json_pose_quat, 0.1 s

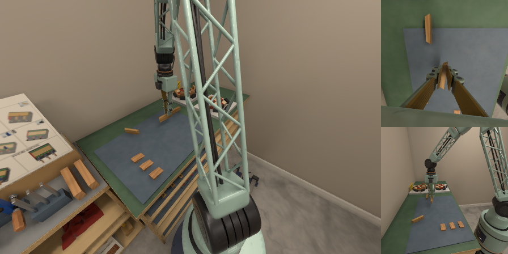R 596 -326 117, 1 6 -100, -99 12 -1, 15. Base. Head -52 41. Camera 32 144 601, 47 -59 -66, -79 -62 0
{"arm": {"position": [0.596, -0.326, 0.117], "rotation": [0.026, -0.664, 0.747, 0.019], "gripper": 0.015}, "base": [0.000, 0.000, 0.000], "head": [-0.905, 0.716]}

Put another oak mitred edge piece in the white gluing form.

{"arm": {"position": [0.570, -0.369, 0.131], "rotation": [0.020, -0.619, 0.785, 0.020], "gripper": 0.010}}
